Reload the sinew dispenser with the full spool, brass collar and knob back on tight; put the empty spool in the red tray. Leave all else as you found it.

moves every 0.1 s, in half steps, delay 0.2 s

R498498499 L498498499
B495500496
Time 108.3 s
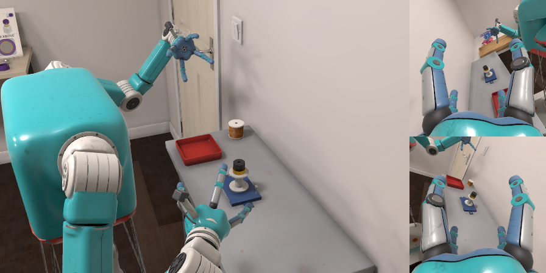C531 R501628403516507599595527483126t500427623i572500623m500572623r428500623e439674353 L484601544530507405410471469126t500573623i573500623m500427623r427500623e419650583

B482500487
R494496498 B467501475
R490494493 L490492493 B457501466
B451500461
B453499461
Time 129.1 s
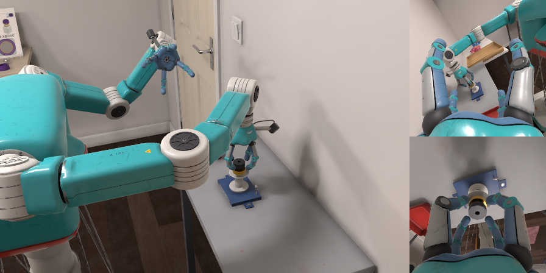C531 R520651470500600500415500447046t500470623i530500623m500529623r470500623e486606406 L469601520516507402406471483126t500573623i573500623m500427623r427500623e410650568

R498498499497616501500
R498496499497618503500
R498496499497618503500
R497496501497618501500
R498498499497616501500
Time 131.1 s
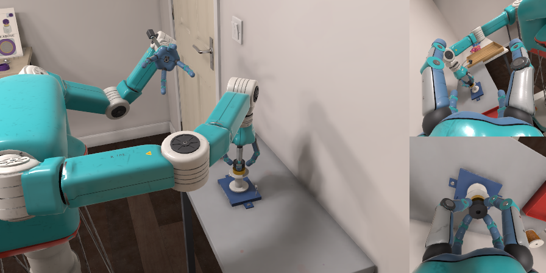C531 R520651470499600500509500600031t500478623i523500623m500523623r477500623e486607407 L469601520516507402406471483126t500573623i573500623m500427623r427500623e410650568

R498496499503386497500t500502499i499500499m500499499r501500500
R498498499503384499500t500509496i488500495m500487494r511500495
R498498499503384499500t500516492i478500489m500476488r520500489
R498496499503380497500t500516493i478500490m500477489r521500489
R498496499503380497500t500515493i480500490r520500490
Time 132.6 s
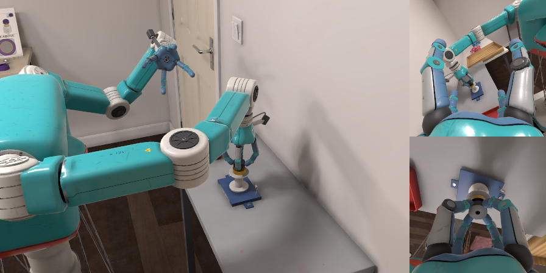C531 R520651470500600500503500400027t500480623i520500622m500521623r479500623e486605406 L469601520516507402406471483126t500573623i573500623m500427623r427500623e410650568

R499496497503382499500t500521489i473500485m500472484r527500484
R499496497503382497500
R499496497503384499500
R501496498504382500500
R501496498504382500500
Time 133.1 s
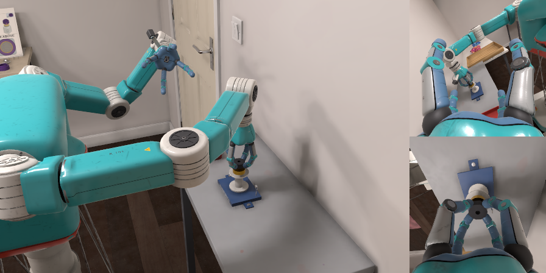C531 R520651470500600499591499458027t500480623i520500622m500521622r480500622e486605406 L468601520516507402406471483126t500573623i573500623m500427623r427500623e410650568

R501496498503382499500
R501496498503382499500
R500496500503384499500
R500496500503390499500
R500496500503434499500
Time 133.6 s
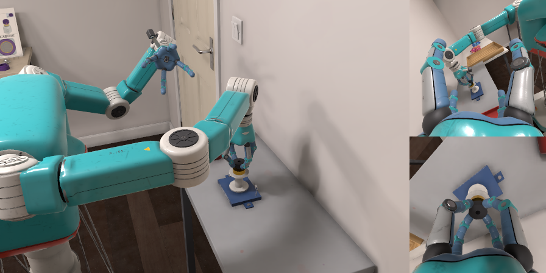C531 R520651470500600499577501564027t500480623i520500622m500521623r480500622e486604406 L468601520516507402406471483126t500573623i573500623m500427623r427500623e410650568

R500496500503478499500
hold
R500496500500500500500
hold
Rt500516492i479500489m500478489r521500489
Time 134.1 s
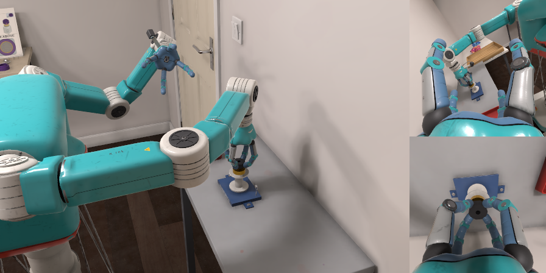C531 R520651470500600500554500584027t500480623i520500623m500521623r480500622e486604406 L468601520516507402406471483126t500573623i573500623m500427623r427500623e410650568

R500496500500504500500t500505498i492500497m500492497r508500497
R500498500500506500500t500499500i501500500m500501500r499500500
R500498500500510500500t500498500i502500500m500502500r498500500
R500498500500522500500t500497500i503500500m500503500r497500500
R500498500499558502500t500496500i503500500m500504500r496500500
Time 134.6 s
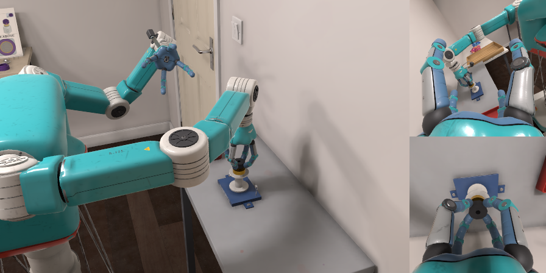C531 R520651470500600500558500582031t500478623i523500623m500522623r478500623e486604406 L468601520516507402406471483126t500573623i573500623m500427623r427500623e410650568

R498498499497596501500t500492499i507500499m500506500r493500500
R496496500497614501500i506500500e501508503
R498496499497618501500t500496500i504500500m500504500
R498498499497618501500
R498498499497618501500
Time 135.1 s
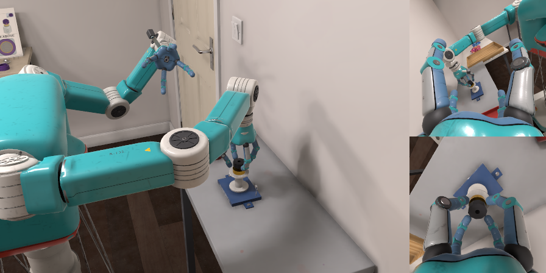C531 R520651470500600500600500510045t500470623i529500623m500528623r472500623e486605406 L469601520516507402406471483126t500573623i573500623m500427623r427500623e410649568

R498496499497618501500
R498496499497618503500r499500501
R498496499497618503500
R497496501497616501500
R498498499497616501500
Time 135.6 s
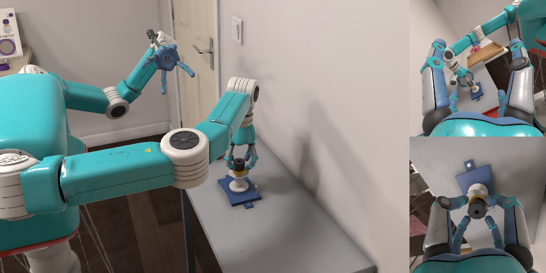C531 R520651470499600500552500414046t500470623i529500623m500529623r470500623e486605407 L469601520516507402406471483126t500573623i573500623m500427623r427500623e410650568

R498498499497618501500
R498498499497618501500
R498496499497616501500
R498496499497618501500
R498496499497618501500
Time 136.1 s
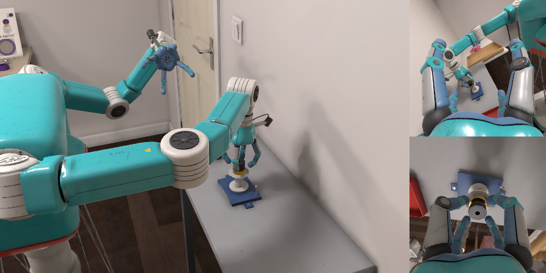C531 R520651470500600500447500415046t500470623i529500623m500529623r470500624e486605406 L469601520516507402406471483126t500573623i573500623m500427623r427500623e410650568

R498496499497618503500e500508504
R498496499497618503500
R498498499497618501500
R498496499497618501500
R498498499497618503500
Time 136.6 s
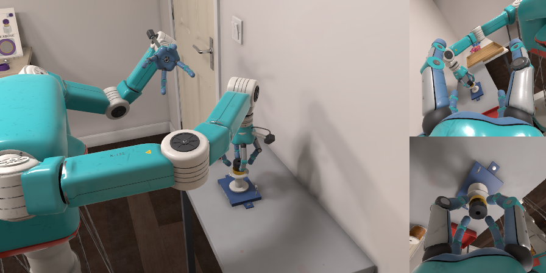C531 R520651470500600500401500511046t500470623i529500623m500529623r470500624e486606406 L469601520516507402406471483126t500573623i573500623m500427623r427500623e410650568

R498498499497618503500
R498498499497618501500
R498496499497618501500
R498496499497616501500
R498496499497610501500
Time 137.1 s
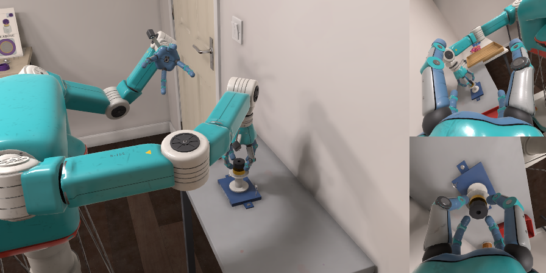C531 R520651470500600500466500594046t500470623i529500623m500529623r470500624e486606406 L469601520516507402406471483126t500573623i573500623m500427623r427500623e410650568

R498498499497568501500
R498498499499524502500
R498498499500504500500
hold
R498496499
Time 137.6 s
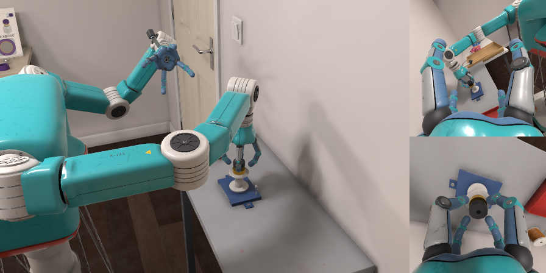C531 R520651470500600500519500598046t500470623i529500623m500529623r470500624e486606406 L469601520516507402406471483126t500573623i573500623m500427623r427500623e410650568

Rt500505500i496500500m500496500r505500500
R498496499500498500500m500495500r506500500
R498498499500494500500t500505500i495500500r506500500
R497498501500494500500t500505500i495500500m500495500r506500500
R497496501500494500500t500505500i496500500m500495500r506500500
R498496499500492500500t500505500i495500500m500495500r506500500
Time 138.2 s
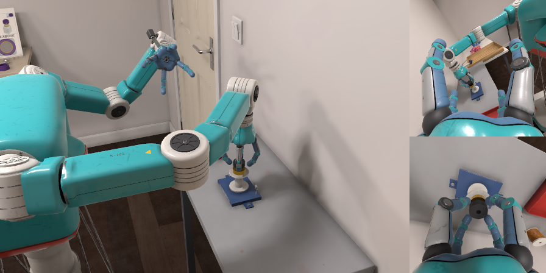C531 R520651470500600500516500599036t500475623i526500623m500525623r475500624e486606407 L469601520516507402406471483126t500573623i573500623m500427623r427500623e410650568

R498496499500484500500t500501500i495500500m500495500r506500500
R498498499503446499500t500502499i498500499m500498499r503500498
R498498499503404499500t500510495i488500494m500488494r514500493
R496498498503388499500t500518491i478500488m500478488r524500486
R498496499503382497500t500521489i472500484m500472483r529500482
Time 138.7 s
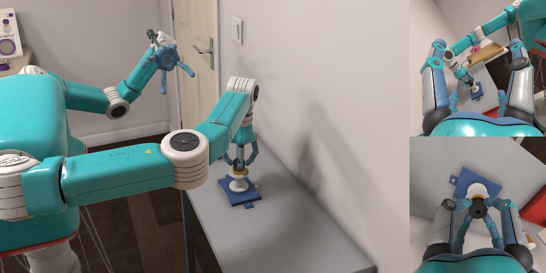C531 R520651470500600500494500600030t500478624i523500624m500522624r479500624e486606407 L469601520516507402406471483126t500573623i573500623m500427623r427500623e410650568

R498496499503382497500
R496494498503382497500
R498494499503382499500
R498494499503382499500
R499494497503382497500
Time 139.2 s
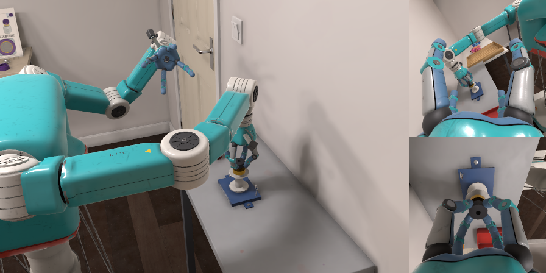C531 R520651470500600500405500530027t500480623i521500622m500520622r481500623e486606407 L469601520516507402406471483126t500573623i573500623m500427623r427500623e410650568

R499496497503384497500
R499494497503382499500
R499494497503382499500
R499494497505382498500
R499494497505382498500
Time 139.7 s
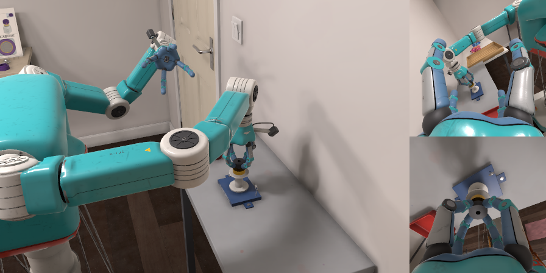C531 R520651470500600499423500436027t500480623i521500622m500520622r481500623e486605407 L469601520516507402406471483126t500573623i573500623m500427623r427500623e410650568

R501494498503382499500
R501494498503382499500
R501494498505384498500
R500494500505382498500
R500494500503380499500
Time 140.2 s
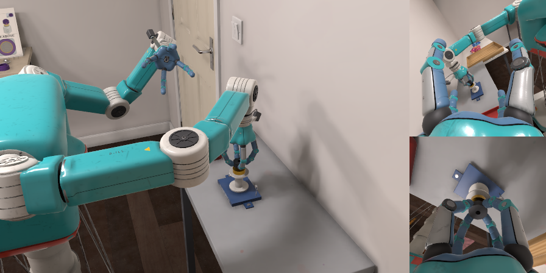C531 R520651470500600500535500406027t500480623i521500622m500520622r481500623e486605406 L468601520516507402406471483126t500573623i573500623m500427623r427500623e410650568

R500494500503384499500
R500494500504382500500
R500494500505382498500
R500494500503382497500
R499494502503382499500
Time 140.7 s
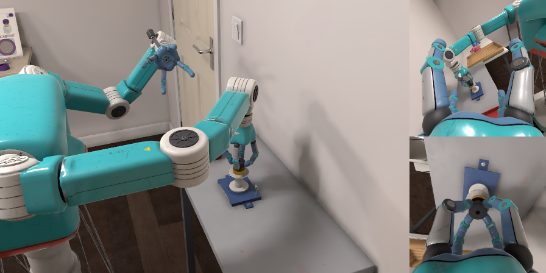C531 R520651470500600500600500490026t500480623i521500622m500520622r481500623e486605406 L469601520516507402406471483126t500573623i573500623m500427623r427500623e410650568

R499494502503382499500
R497494501505390498500
R497494501503432499500
R497494501500476500500
R497496501500496500500
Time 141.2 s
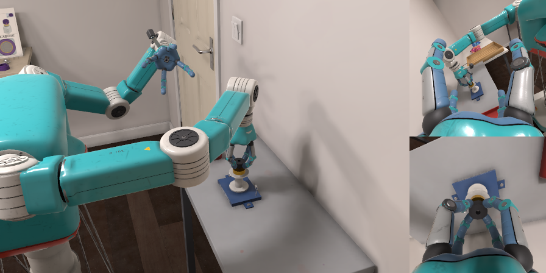C531 R520651470500600500559500581026t500480623i521500622m500520622r481500623e486604406 L469601520516507402406471483126t500573623i573500623m500427623r427500623e410650568

hold
Rt500515493i480500490m500479490r522500488
R497494501500502500500t500505498i493500497m500493497r508500497
R497494501500506500500t500499500i501500500m500501500r499500500
R497496501502510501500t500498500i502500500m500502500r498500500
R497496501500520500500t500497500i503500500m500503500r497500500
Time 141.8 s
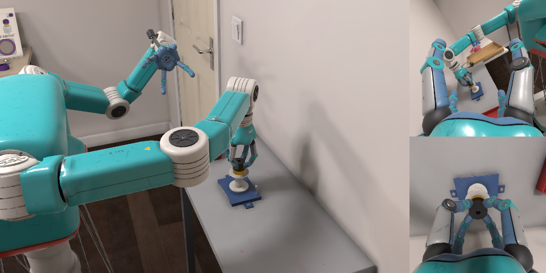C531 R520651470500600500556500583028t500479623i522500623m500521622r480500623e486604406 L469601520516507402406471483126t500573623i573500623m500427623r427500623e410650568

R498496499497558501500t500497500i504500500m500504500r497500500
R498496499497596501500t500493499i506500500m500507500r492500499e500508500
R498498499497614501500t500494500
R499498497497616503500t500496500r495500500
R499496497497618501500
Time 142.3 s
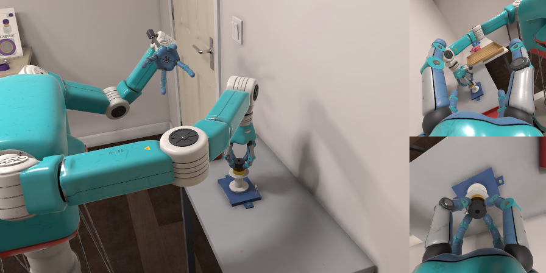C531 R520651470500600500590500543040t500473623i527500623m500526622r474500623e486605406 L469601520516507402406471483126t500573623i573500623m500427623r427500623e410650568

R496498498497616501500m500501501
R498498499497618501500
R498496499497618501500
R498496499497616501500
R498496499497616503500
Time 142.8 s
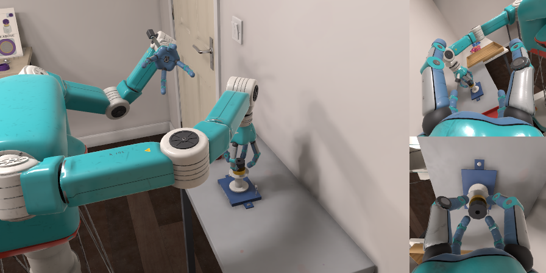C531 R520651470500600500578500437046t500470623i529500623m500530623r470500623e486605406 L469601520516507402406471483126t500573623i573500623m500427623r427500623e410650568

R498496499498616504500
R498498499497616501500
R498498499497618501500
R498496499497616501500e500508500
R498496499497618501500
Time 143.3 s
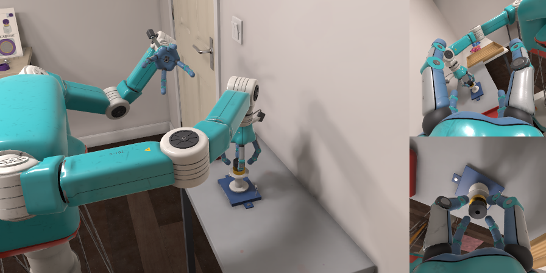C531 R520651470500600500479500402046t500470623i529500623m500530623r470500623e486605406 L469601520516507402406471483126t500573623i573500623m500427623r427500623e410650568

R498498499497608501500
R498498499499568502500
R498496499499524502500
R498496499
hold
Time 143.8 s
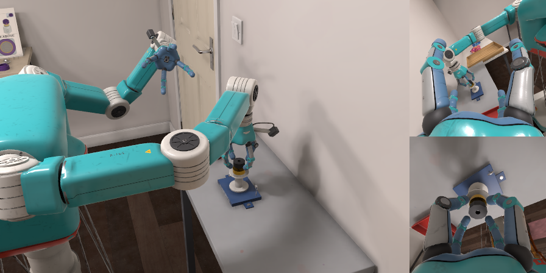C531 R520651470500600500412500452046t500470623i529500623m500530623r470500623e486606406 L469601520516507402406471483126t500573623i573500623m500427623r427500623e410650568

Rt500504500i497500501m500495500r504500500
R498498499501498498500t500505500i496500501m500494500r505500500
R498498499501494498500t500505500r505500500
R498496499500494500500t500505500i495500500m500494500r505500500
R498496499500494500500t500505500i494500500m500494500r505500500
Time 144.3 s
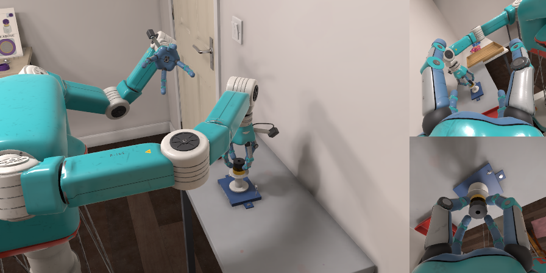C531 R520651470500600500413500451037t500475623i526500624m500525623r474500623e486606406 L469601520516507402406471483126t500573623i573500623m500427623r427500623e410650568

R498496499500492500500t500505500i494500500m500494500r505500500
R500498500500484500500t500505500i494500500m500499500r505500500
R500498500501446498500t500502499i497500499m500496498r502500499
R498498499502406496500t500509496i487500494m500485493r513500494
R498498499503388497500t500516491i477500487m500474486r523500487
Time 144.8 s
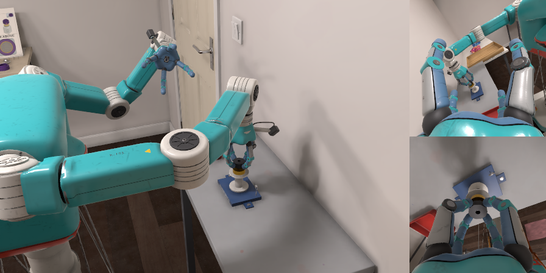C531 R520651470500600500426500433030t500479624i522500624m500523624r478500624e486606406 L468601520516507402406471483126t500573623i573500623m500427623r427500623e410650568

R498496499503382499500t500521489i471500482m500469482r529500483
R498496499503382499500t500520489
R498496499503382497500r527500484
R498496499503384497500i473500484m500471483
R498496499503384499500
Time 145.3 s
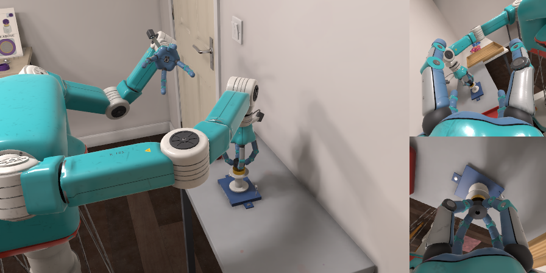C531 R520651470500600500526500403027t500480623i520500623m500520623r480500622e486605406 L469601520516507402406471483126t500573623i573500623m500427623r427500623e410650568

R500496500503382499500
R500496500503384497500
R498496499503382497500
R498496499503382497500
R500494500503382499500
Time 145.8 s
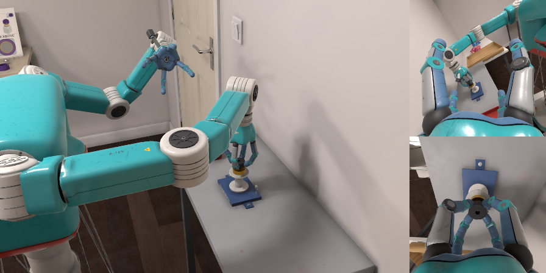C531 R520651470500600500598500480027t500480623i520500623m500520623r480500622e486605406 L468601520516507402406471483126t500573623i573500623m500427623r427500623e410650568

R500492500503382499500
R500490500503382499500
R500488500504392500500
R498488499503432499500
hold
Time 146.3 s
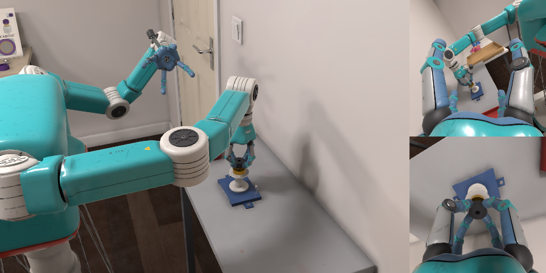C531 R520650470500600500563500578027t500480623i520500623m500520623r480500622e486604406 L469601520516507402406471483126t500573623i573500623m500427623r427500623e410650568

R498498499500496500500
hold
hold
R498488499
R498476499500504500500
R499466497500516500500
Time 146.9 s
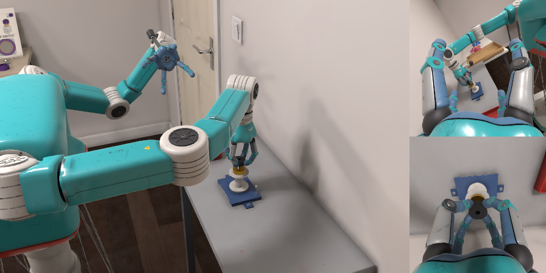C531 R520649470500600500554500584027t500480623i520500623m500520623r480500622e486603406 L469601520516507402406471483126t500573623i573500623m500427623r427500623e410650568

R498464488500534500500
R497478453498562499500
R495498417497588501500
R494514397499604502500e512520396
R494524399499610502500
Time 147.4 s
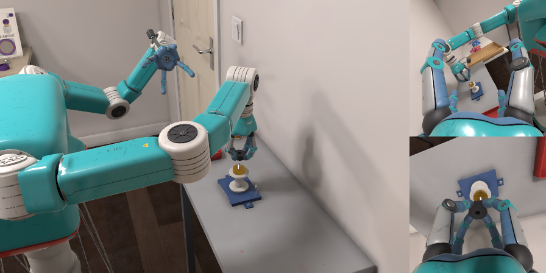C531 R520643463501600500581500559027t500480623i520500623m500520623r480500622e488601396 L468601520516507402406471483126t500573623i573500623m500427623r427500623e410650568

R492540412497612503500
R494560428497610503500
R496574448499606502500
R495578467499592502500
R496570483499556502500
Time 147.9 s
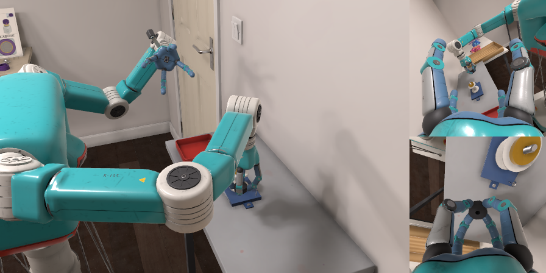C531 R519656439500600500592500461027t500480623i520500623m500520623r480500622e487609373 L469601520516507402406471483126t500573623i573500623m500427623r427500623e409649568

R498556495
R498536499
R498520499
R498508499
hold
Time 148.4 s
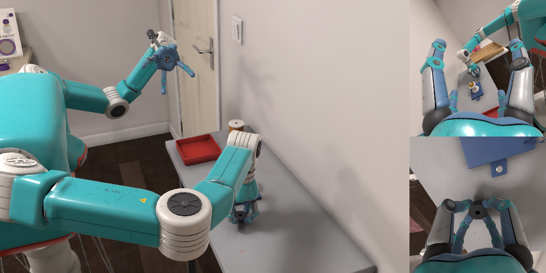C531 R518672436500600500574500432027t500480623i520500623m500520623r480500622e486616371 L469601520516507402406471483126t500573623i573500623m500427623r427500623e409649568

hold
Rt500516491i478500489m500475486r521500489
Rt500510497i488500495m500481492r510500497
Rt500489504i518500505m500506503r480500506
Rt500463505i556500499m500529505r443500498
Rt500455502i572500487m500548501r433500490
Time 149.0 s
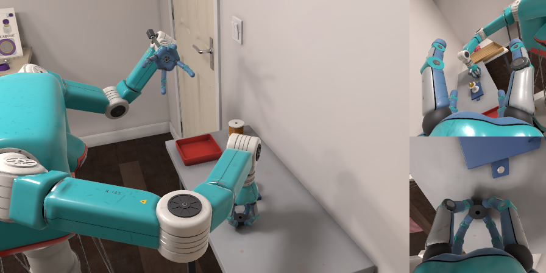C531 R518673436500600500574500433027t500480623i520500623m500520623r479500623e486616371 L469601520516507402406471483126t500573623i573500623m500427623r427500623e409649568

Rt500463498i554500486m500546498r446500485
Rt500477495i528500486m500531495r472500487
Rt500489496i511500492r489500493
Ri509500493r491500493
R498492499t500502499i507500494m500498499r493500494
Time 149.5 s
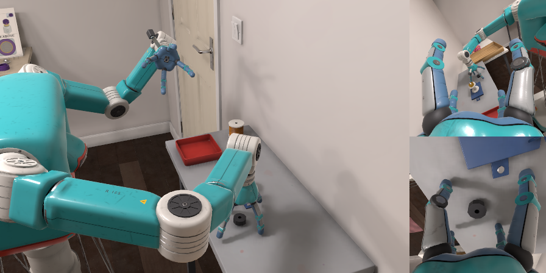C531 R518673436500600500574500433120t500433626i587500616m500567625r414500616e486616371 L469601520516507402406471483126t500573623i573500623m500427623r427500623e409649568

R498472499t500512499i505500496m500489499
R499448502502502496500
R499422508514504482500t500511499m500490499
R497408518530508467500t500507500m500489500
R494412528537510459500t500506500m500488500
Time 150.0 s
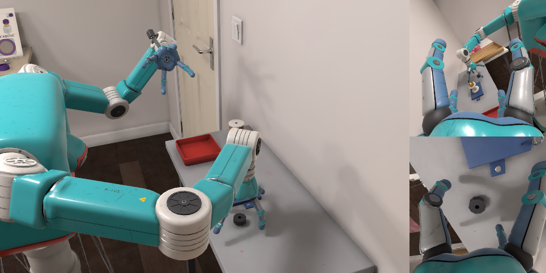C531 R519665437503600502573500432109t500439623i596500608m500562623r404500609e486612368 L469601520516507402406471483126t500573623i573500623m500427623r427500623e409649568

R494424543541512457500t500505500m500488500
R497444562543512456500t500505500m500489500
R499466574543510456500t500506500m500488500
R497488583539510460500t500507500m500488500
R498504586532510466500t500508500m500488500
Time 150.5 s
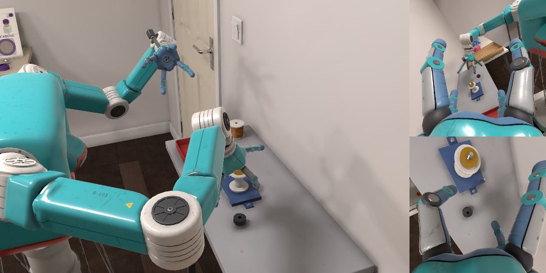C531 R519645450543583535566498425085t500448623i596500608m500546623r404500608e484610360 L468601520516507402406471483126t500573623i573500623m500427623r427500623e409649568

R499510572520506480500t500508500m500493500
R497512551t500509500m500495500
R500506526501500498500t500511500m500496500
Rt500503500m500498499
Rt500505499i498500502m500488497r501500501
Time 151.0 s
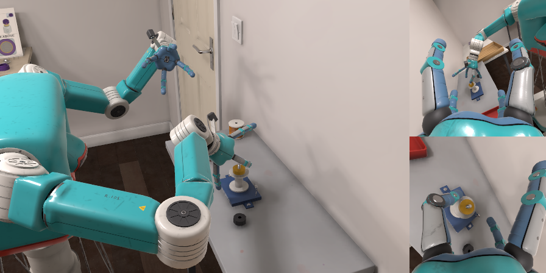C531 R519647469560565547562500422060t500460623i596500608m500534623r404500608e486619372 L469601520516507402406471483126t500573623i573500623m500427623r427500623e409649568

R499498497t500503500i500500501m500499500r499500500
Rt500505500
Rt500504500m500504501
R498508499t500506498i499500501m500491497r502500502
R499526502t500501500i501500499m500501500r501500501
